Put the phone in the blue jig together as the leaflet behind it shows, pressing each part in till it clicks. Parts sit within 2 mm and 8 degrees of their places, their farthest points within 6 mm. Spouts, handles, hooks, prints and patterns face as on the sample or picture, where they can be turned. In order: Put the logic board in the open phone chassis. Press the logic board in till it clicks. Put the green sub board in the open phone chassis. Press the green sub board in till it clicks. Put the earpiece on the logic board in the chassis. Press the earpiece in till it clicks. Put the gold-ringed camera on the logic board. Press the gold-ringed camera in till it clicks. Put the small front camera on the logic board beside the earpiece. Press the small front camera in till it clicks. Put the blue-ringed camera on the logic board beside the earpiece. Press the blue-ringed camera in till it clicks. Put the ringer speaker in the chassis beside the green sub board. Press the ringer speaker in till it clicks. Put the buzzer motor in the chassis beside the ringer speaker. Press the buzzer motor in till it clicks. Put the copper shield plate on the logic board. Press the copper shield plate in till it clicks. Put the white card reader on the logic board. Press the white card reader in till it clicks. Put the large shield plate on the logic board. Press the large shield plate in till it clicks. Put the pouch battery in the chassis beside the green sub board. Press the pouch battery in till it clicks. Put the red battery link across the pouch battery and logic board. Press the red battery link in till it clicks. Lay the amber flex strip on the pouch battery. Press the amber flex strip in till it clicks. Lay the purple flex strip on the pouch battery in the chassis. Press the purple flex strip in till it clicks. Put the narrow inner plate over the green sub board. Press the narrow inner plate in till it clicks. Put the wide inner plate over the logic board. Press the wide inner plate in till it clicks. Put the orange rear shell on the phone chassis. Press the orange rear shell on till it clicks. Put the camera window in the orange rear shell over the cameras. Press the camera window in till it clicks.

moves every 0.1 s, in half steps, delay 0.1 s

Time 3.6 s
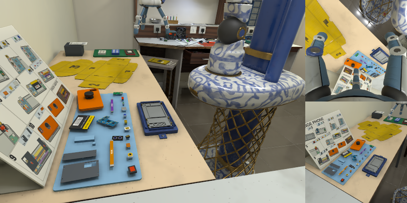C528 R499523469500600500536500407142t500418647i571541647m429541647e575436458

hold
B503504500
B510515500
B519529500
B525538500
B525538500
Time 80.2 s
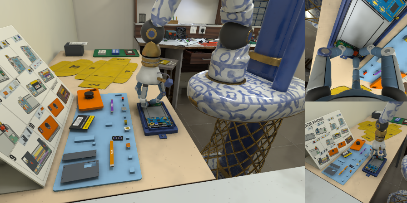C528 R500580405496600499403496478018t500484632i515508633m485508632e544448406

Rt500497500i502502500
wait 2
Rt500499500
R500496500m499501500
R500494500
R500494500
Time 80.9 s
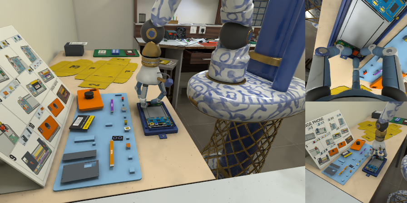C528 R500580405496600499403496478024t500480632i517510633m483510632e544448406

hold
hold
R500500500
Rt500503500i497498500m502499500
R500498500t500505500i496497500m504498500
Ri496497500
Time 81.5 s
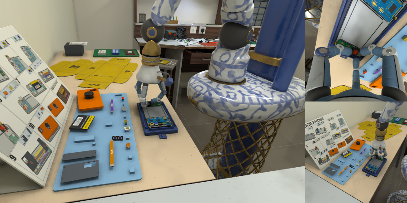C528 R500579404496600499403496478022t500482632i516509633m483510632e545447406

Rt500504500i495497500m504498500
Rt500504500i495498500m504498500
R501500502499500498500t500504500i495498499m504498500
R503500501t500504500i495497499m504497500
R503500501499500498500t500504500i496497500m504497500
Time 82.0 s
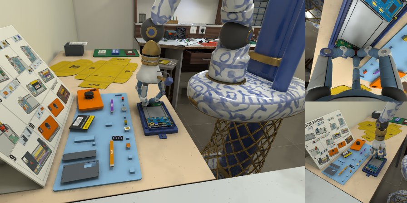C528 R500579405497600499403497478009t500488632i509506633m489507632e545447406

R502498499499500498500t500504500i496498500m504497500
R500498500499500496500t500504500i497498500m504498500
R500500500t500505500m505498500
R500504500t500502499i497498498m503499498
R500508500t500503498i495497497m504498497
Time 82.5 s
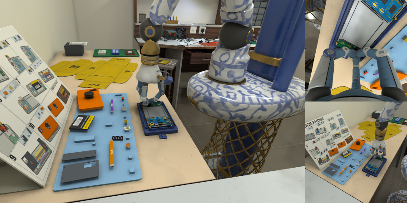C528 R500579405499600498403499478000t500492634i506504634m493504634e544447407

R501510502t500503497i494496496m504497496
R501510502
R500512500t500509494i488493491m511494492
R500516500t500514490i482489484m517490485
R500518500t500516488i480488481m520489482
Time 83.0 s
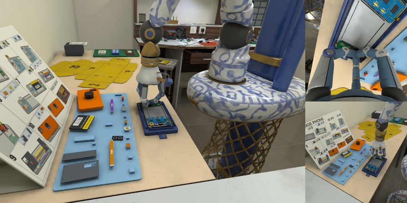C528 R500580405499600498403498478000t500493632i505504633m494503632e543448406

R501520502
R501524502t500514490
R501528502i481488483m518490484
hold
hold
R501506502
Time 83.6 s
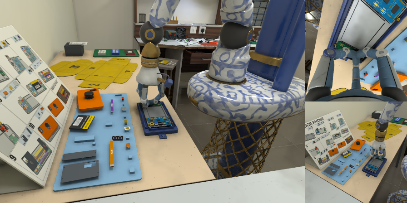C528 R500581404498600497403498478000t500494631i505504631m494503631e542448406

R501488502i481488484m518490485
R500478500t500508494i487492489m512493490
R499476496502500499500t500498498i499499496m501500497
R487482481t500490501i508504500m493505500
R476488464i509505501m492505501
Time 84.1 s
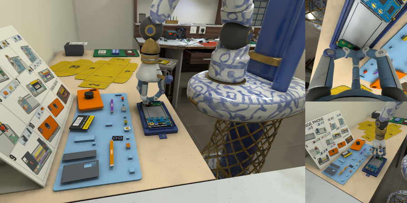C528 R500577404499600498403499478000t500493631i505503632m494503631e546447407

R462494443500502500500
R452498423500504500500
R447502414500504500500t500499500e485536442
R447506416501504502500e483540442
R457510432
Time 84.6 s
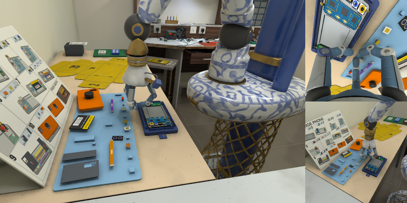C528 R490576389500600499402500480016t500484633i514508633m486508632e543452397

R467512452500502500500
R481514475498502501500
R495516491
R500510500
R501504502
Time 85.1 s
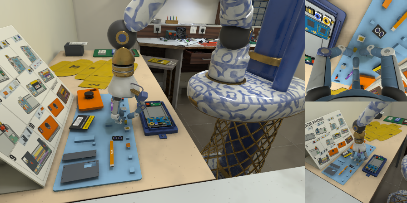C528 R482579377499600499402499482017t500484632i514508633m486508632e539459389

hold
hold
hold
R500504500500498500500
R503508501502498499500
R503510501
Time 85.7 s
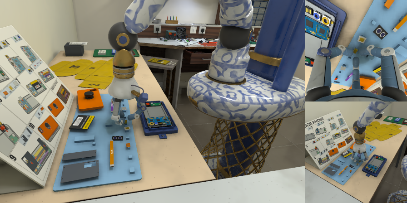C528 R483580378499600499402499481017t500484632i514508633m486508632e539459390

R500510500
hold
R500502500
Rt500503500i497498500m502499500
Rt500505500i495497500m504498500
Rt500505500
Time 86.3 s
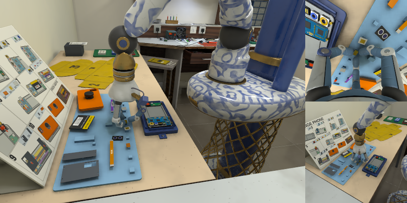C528 R483582378500600500402499481016t500484633i514508633m486508632e538461389

Rt500505500i495497499m504498500
Rt500502500i497499499m504498500
Rt500501499i497498498m502499499
Rt500502497i496497496m504497496
hold
Ri497498497
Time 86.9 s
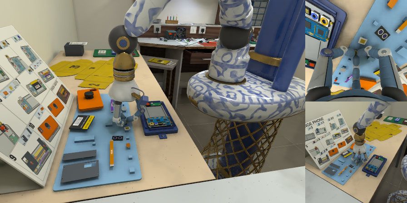C528 R483582378500600500402500481008t500488633i510506633m489506633e538460389

Ri497498498
hold
hold
R501494502
R502486506
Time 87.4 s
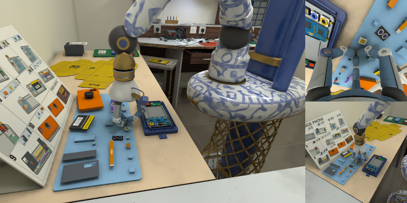C528 R483582378500600500402500481008t500488632i510506632m489506633e538461389

R508480518499500503500
R517480534
R529482556499500504500
R537482574498498507500
R542484583498498507500
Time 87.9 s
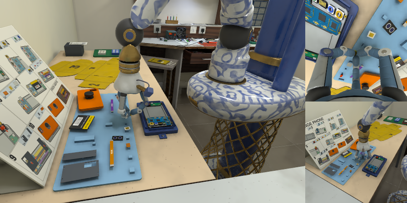C528 R485578383498600499402498481008t500488632i510505633m489506633e542455394

R541488581498500507500
R534496565
R526502546499500503500
R512510525
R503514510
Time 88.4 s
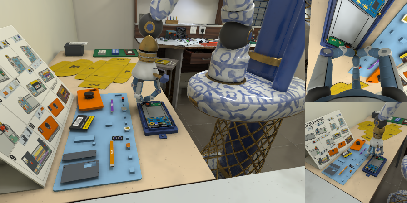C528 R495575402492600497402491480008t500488632i510505633m489506632e547446408

hold
hold
hold
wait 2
R500506500
R499512498
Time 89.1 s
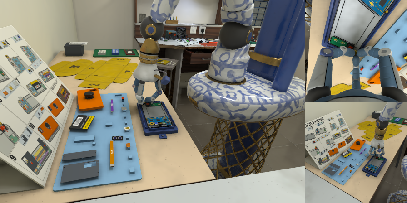C528 R496577404492600497402491480008t500488632i510505633m489506632e545446408

R499512498
R500508500t500502499i498498499m503498498
R502504499t500501500i499499500m501499500
Rt500499500i501500500m499500500
R500500500t500498500i501501500m499501500
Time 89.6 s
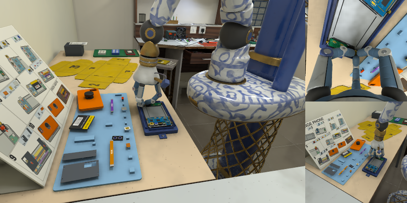C528 R496580404492600497402491480008t500488633i510505633m489506633e543448407

Rt500497500i502502500m498501500
Ri503502500m498501500
hold
Rm499501500
hold
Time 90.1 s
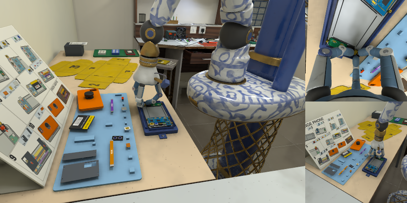C528 R496580404492600497402491480014t500485632i513507633m487507633e543448407

R500496500
R500494500
hold
R500498500
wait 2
R500498500t500503500i497499500m503498500
R500496500t500505500i495497500m505497500
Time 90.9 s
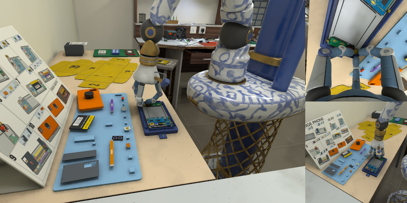C528 R496579404492600497402491480014t500485632i513508633m487508633e544447407

R500496500503500495500t500505500
R503498501503500491500t500505500i495497500m505497500
R501500504503500489500t500505500i495497500m505497500
R501502504503500491500t500505500i495497500m505497500
R501504502502500493500t500502499i497498498m503498498
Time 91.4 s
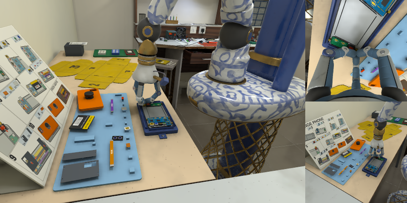C528 R497578404496600498402496480002t500492633i508504633m492504633e543448406

R500508500t500503497i495497496m505497496
R500510500t500504497
R500510500t500504498
R500512500
R500514500
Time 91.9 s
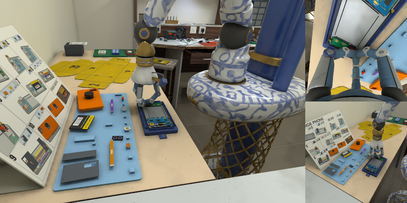C528 R497580404500600499402500480000t500493632i506504633m494504633e541449405

R500518500
R500522500t500502500
R501524502t500502500i496498499m504498498
R501528502
Rm504499499
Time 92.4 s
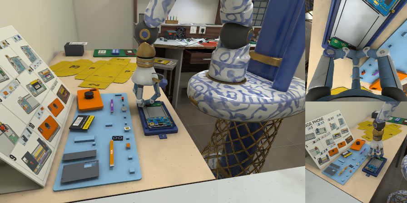C528 R497580404499600499402499480000t500493632i506504631m493503632e541450405

Rt500502500
hold
Ri496499501
R501522502t500501501
R501506502i497499501
R501488502m503500500
R503480501t500494505i505504506m496504505e519492494
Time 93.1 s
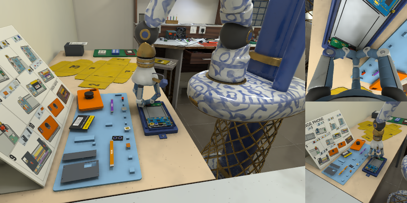C528 R497580404499600498402499480000t500493631i506504631m494504632e541449405

R504476499502500499500t500476512i520513512m481512510e521492493
R504482499504500499500t500464513i531519513m472517510
R502488499504500499500t500470508i527516509m472516509
R506492498506500498500i516509503
R510492499508500498500t500494501m492504502
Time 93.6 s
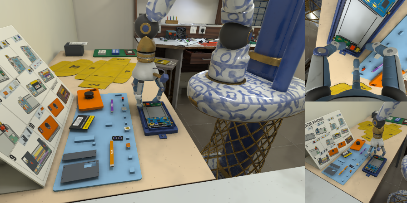C528 R498576404500600501402500480062t500460646i533521646m469519645e546448404

R512492498510500497500t500499500i502500500
R512492498511500496500
R513494496511500496500
R513494496511500496500i500499500m500499500
R514492498511500496500
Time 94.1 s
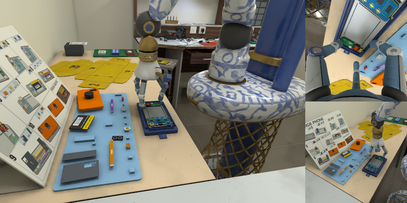C528 R501574404503600509402505480075t500455647i539523646m461523646e549448400

R514492498511500496500
R514494498512500498500
R514494498512500498500
R514494498511500496500
R512494498511500496500
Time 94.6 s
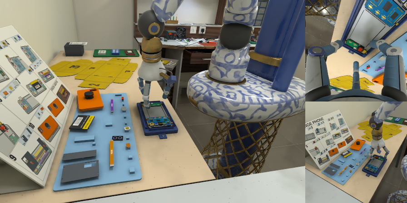C528 R505572403506598519402510481075t500455647i539523646m461523646e553448396

R512494498511500496500
R514494498511500496500
R514496498510500497500
R512498498510500497500
R510500499508500498500
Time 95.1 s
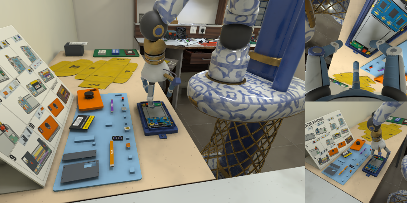C528 R508570403509595529403515482075t500455647i539523646m461523646e556450392

R506502498506500498500
R504506499
R502508499
R500506500
hold
